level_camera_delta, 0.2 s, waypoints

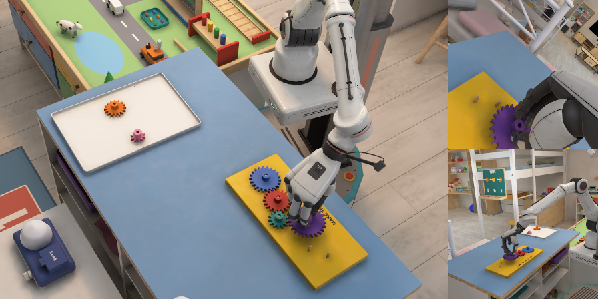R 301 1369 929, 0 100 0, -73 -1 -68, 13, tips 22 47 176, 34 84 178, 8 79 177, -15 61 79, -31 60 72. Camera 1455, 4 77 64, 100 -5 0

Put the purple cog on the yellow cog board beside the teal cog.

R500505500500500500487t500511497i498492498m500498500r500500500l501500500
